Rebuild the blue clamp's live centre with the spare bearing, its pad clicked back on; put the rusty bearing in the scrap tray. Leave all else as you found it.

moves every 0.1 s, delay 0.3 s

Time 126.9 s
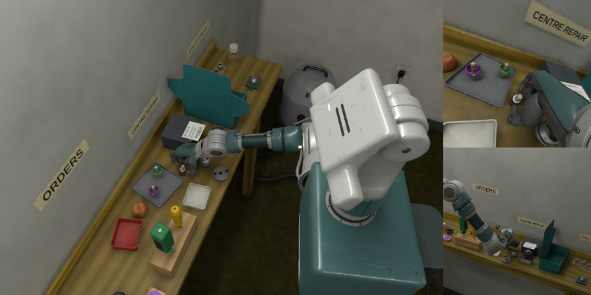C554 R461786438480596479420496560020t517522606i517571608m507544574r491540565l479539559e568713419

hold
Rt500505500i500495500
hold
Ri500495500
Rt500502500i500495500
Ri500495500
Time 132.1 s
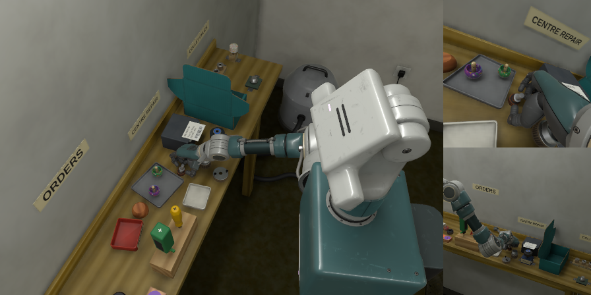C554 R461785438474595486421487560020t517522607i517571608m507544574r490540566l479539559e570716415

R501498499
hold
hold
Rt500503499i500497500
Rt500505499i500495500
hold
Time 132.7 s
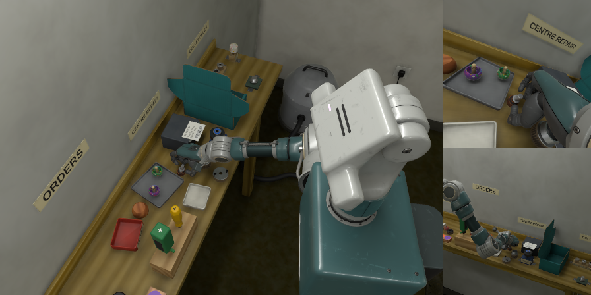C554 R461784438471595489422482559020t517522607i517571608m507544574r490540566l479539559e572717412

Ri501495500
Ri501495500
Rt501501500i501495500
Rt500502500i500495500
Rt500504500i500495500
Rt500504500i500495500
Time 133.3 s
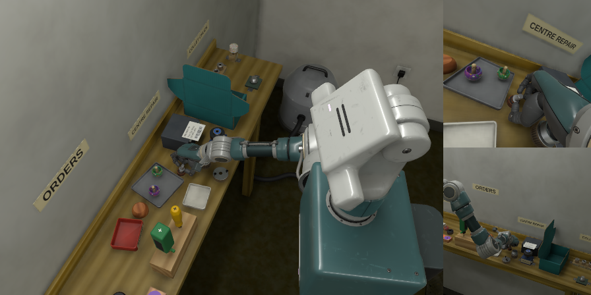C554 R461784438471595489422482559012t517527606i518564608m507544574r490540566l479539559e572717413

Rt500504500i500495500
Rt500504500i500501500
Rt500504500i500502500
Rt501504498i501494497m500500499r500500499l500500499
Rt502509494i503487493m500500497r500500497l500500498
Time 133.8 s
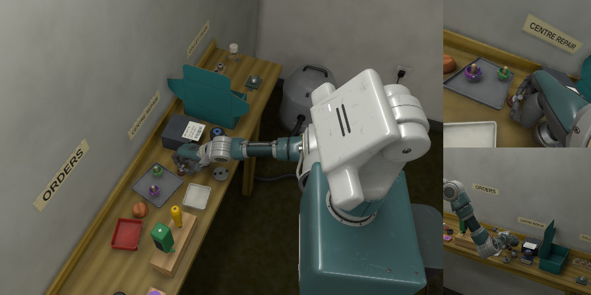C554 R461784438471595489422482559004t517532606i518557608m507544574r490540566l479539559e572717413

Rt502514492i503483490l500500497
R500500499t501514492m500500497r500500497
R500501499500500499500t501514493i498486491m500500497r500500497l501501497
R499501499499500496500t502511495i500488493m500500497r500500497
R499501500498501491500t502512494i501486492m500500497r500500497l501501498
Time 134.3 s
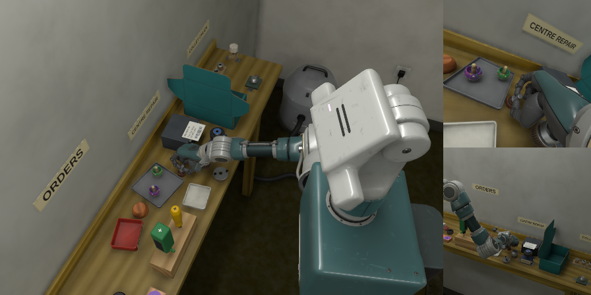C554 R461784438471595489422483559000t518534605i523556608m507544571r490540564l479539557e572717412

R498501501498501488500t503514492i503484490m500500497r500500497l500500498
R497500501498500487500t502516491i503483489m500500497l500500498
R497500501497500487500i504483489m500500497r500501497l500500498
R498499501497500488500m500500497l500501498
R499499500499500492500m500501498
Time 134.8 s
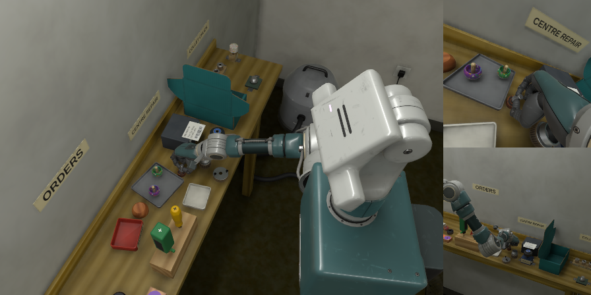C554 R461784438480597487421492560001t518534606i519557609m507544567r491540559l479540554e568716416

R500499499500500497500i504483488r499501499
hold
hold
Rt501508496i502491495
R500499499t500500499i500499500r501500500
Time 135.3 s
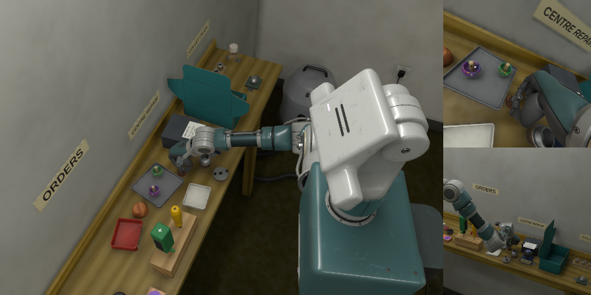C554 R460784439497599484420507560001t518534606i518556609m507545563r490541557l479541551e561714420

Rt500499500i500501500
Rt500498500i499502500
Rt500497500i500503500
Rt500497501i500503500
R501501499500500502500t499492500i499509499m500499504r499499504l500500502
